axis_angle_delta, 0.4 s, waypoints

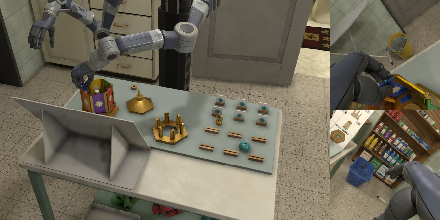R 421 -431 1004, 42 5 -90, 90 9 43, 96, tips 15 -12 123, 21 106 124, 4 106 125, -13 107 122, -28 104 102. L 590 -137 966, 2 -8 -100, -9 99 -8, 0, tips 15 -40 124, 25 -54 126, 6 -54 126, -10 -43 56, -22 -41 51. Base. Camera 1598 583 1813, -73 -27 -63, -35 94 1

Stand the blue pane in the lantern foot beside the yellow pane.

right position: 0.0 0.0 0.0
left position: 0.0 0.0 0.0; gripper: 1.7; thumb: 0.0 1.0 0.0; index: -0.1 -1.0 -0.1; middle: 0.0 -1.0 -0.1; ring: 0.0 0.2 0.3; little: 0.1 0.2 0.3
base: 0.0 0.0 0.0
